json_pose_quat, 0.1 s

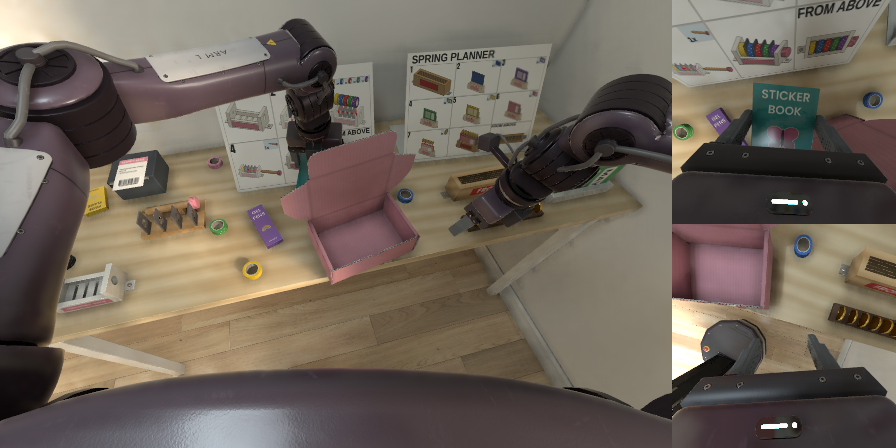R 444 -268 177, 20 14 -97, 56 -83 0, 67. L 623 40 162, 24 -1 -97, -5 -100 0, 89. Base. Head 0 56. Camera 127 -2 639, 56 0 -83, 0 -100 0
{"right": {"position": [0.444, -0.268, 0.177], "rotation": [0.038, -0.948, -0.292, -0.118], "gripper": 0.067}, "left": {"position": [0.623, 0.040, 0.162], "rotation": [0.001, 0.992, -0.025, 0.122], "gripper": 0.089}, "base": [0.000, 0.000, 0.000], "head": [-0.001, 0.977]}

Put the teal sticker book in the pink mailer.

{"left": {"position": [0.622, 0.040, 0.162], "rotation": [0.001, 0.992, -0.025, 0.121], "gripper": 0.081}, "base": [-0.002, -0.001, 0.000], "head": [0.001, 0.977]}
